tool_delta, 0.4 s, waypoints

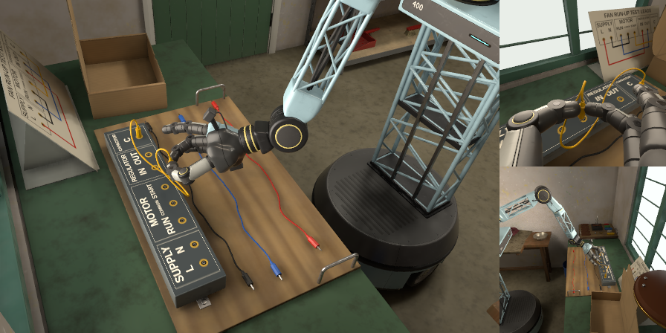R -130 711 701, -91 41 -3, 1 10 99, 5, tips 0 -15 157, 30 95 176, 0 13 160, -30 94 176. Camera 847, 5 71 70, 100 -7 0

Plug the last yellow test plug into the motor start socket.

R496499520472521497495t500515491m500475483r500499501
